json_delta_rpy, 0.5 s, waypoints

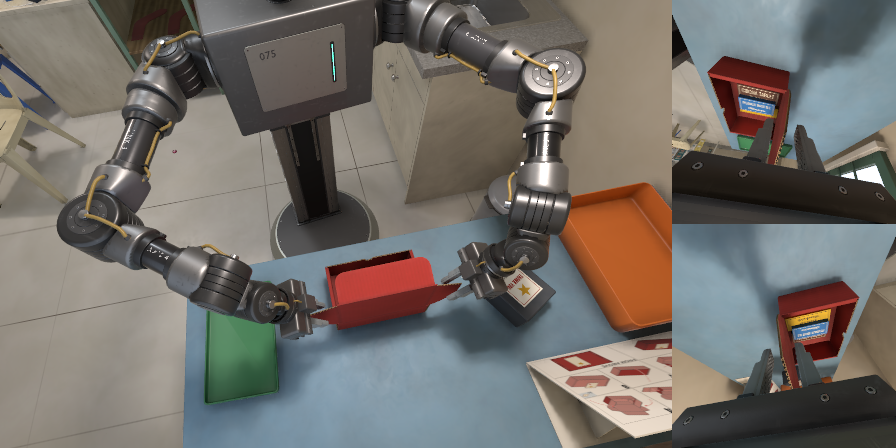R 596 -120 948, 6 49 -87, -99 12 0, 30. L 635 182 948, -5 -50 -87, 99 -12 1, 30. Base. Camera 810 -105 1717, -48 10 -87, 31 95 -6

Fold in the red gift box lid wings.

{"right": {"position": {"x": -0.3, "y": 0.1, "z": 0.0}, "rotation": {"roll": 0.0, "pitch": -0.5, "yaw": 0.0}, "grip": 0.00}, "left": {"position": {"x": -0.5, "y": 0.5, "z": 0.8}, "rotation": {"roll": 0.2, "pitch": 0.1, "yaw": -0.2}, "grip": 0.00}, "base": {"forward": 0.1, "left": 0.0, "turn_left": 0.0}}
